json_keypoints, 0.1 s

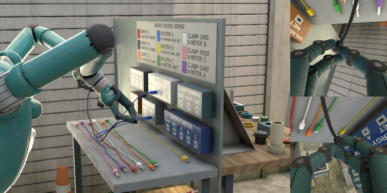R 487 -162 145, 57 -37 -73, 75 61 28, 0, tips 0 -8 145, 12 13 147, -12 -3 142. L 458 336 181, 46 49 -74, -87 41 -27, 0, tips 0 9 144, 12 -12 147, -12 4 142. Base. Camera 27 -1535 510, 34 92 -19, 94 -35 -1
{"right": {"points": [418.0, -117.4, 232.3, 479.4, -167.9, 142.0, 494.3, -155.8, 147.5], "thumb": [0.0, -8.2, 144.5], "index": [11.5, 12.9, 147.2], "middle": [-11.5, -2.9, 142.2]}, "left": {"points": [402.6, 276.5, 269.9, 449.1, 339.6, 178.5, 466.5, 331.4, 183.9], "thumb": [0.0, 9.2, 144.3], "index": [11.5, -12.2, 147.0], "middle": [-11.5, 3.7, 142.1]}, "base": [0.0, 0.0, 0.000]}

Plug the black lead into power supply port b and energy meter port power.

{"right": {"points": [444.7, -100.3, 233.7, 514.3, -140.5, 144.0, 526.9, -126.0, 149.6], "thumb": [0.0, 15.8, 130.5], "index": [11.5, -15.1, 132.2], "middle": [-11.5, -13.9, 135.3]}, "left": {"points": [421.0, 289.4, 292.9, 476.8, 344.5, 201.5, 492.8, 333.7, 206.9], "thumb": [0.0, -2.6, 138.9], "index": [11.5, 8.4, 137.1], "middle": [-11.5, 6.3, 140.8]}}
